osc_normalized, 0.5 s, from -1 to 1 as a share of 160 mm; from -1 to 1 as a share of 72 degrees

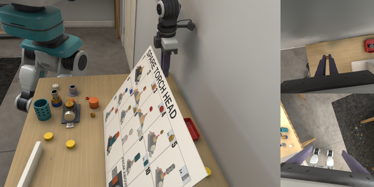R 439 -30 279, 0 0 -100, 0 -100 0, 128. L 154 722 76, -4 8 -100, 88 48 0, 12. Base. Camera 880 829 547, -75 -21 -63, -32 95 6

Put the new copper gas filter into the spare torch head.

[0.000, 0.000, 0.000, 0.000, 0.000, 0.000, -1.00, 0.455, -0.425, 0.228, 0.000, 0.000, 0.000, 1.00, 0.000, 0.000, 0.000]
